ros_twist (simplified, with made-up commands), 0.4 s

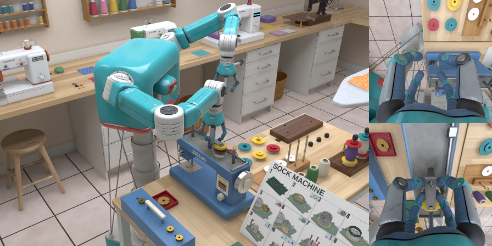R 385 -161 263, 1 0 -100, 98 19 1, 32, tips 0 -22 123, 23 0 123, 0 23 123, -22 0 123. L 367 107 362, 0 0 -100, 98 19 1, 41, tips 0 27 123, 28 0 124, 0 -27 123, -28 0 123. Base. Camera 702 -1425 1058, -29 83 -49, 95 33 0

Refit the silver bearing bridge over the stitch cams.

right_twist: {linear: {x: 0.000, y: 0.000, z: 0.000}, angular: {x: 0.00, y: 0.00, z: 0.00}}
right_gripper: {position: 0.044}
right_thumb: {thumb_x: 0.000, thumb_y: -0.011, thumb_z: 0.001}
right_index: {index_x: 0.012, index_y: 0.000, index_z: 0.001}
right_middle: {middle_x: 0.000, middle_y: 0.011, middle_z: 0.000}
right_ring: {ring_x: -0.016, ring_y: 0.000, ring_z: 0.000}
left_twist: {linear: {x: 0.000, y: 0.000, z: 0.000}, angular: {x: 0.00, y: 0.00, z: 0.00}}
left_gripper: {position: 0.041}
left_thumb: {thumb_x: 0.000, thumb_y: 0.000, thumb_z: 0.000}
left_index: {index_x: 0.000, index_y: 0.000, index_z: 0.000}
left_middle: {middle_x: 0.000, middle_y: 0.000, middle_z: 0.000}
left_ring: {ring_x: 0.000, ring_y: 0.000, ring_z: 0.000}
cmd_vel: {linear: {x: 0.000, y: 0.000}, angular: {z: 0.000}}
